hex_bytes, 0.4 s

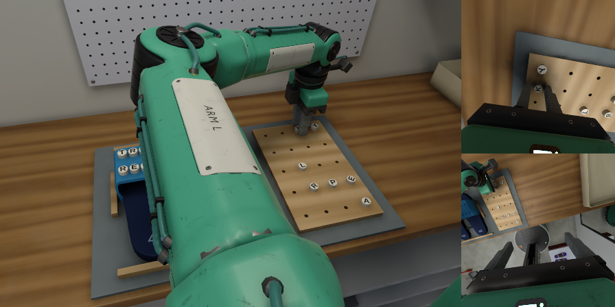R 421 165 484, 0 100 0, 99 0 15, 110. L 179 528 654, 0 100 0, 25 0 -97, 28. Camera 565, 2 69 72, 100 -3 0

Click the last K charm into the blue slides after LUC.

8017FE8008008007FF0007ED80180C8008007FFBE4
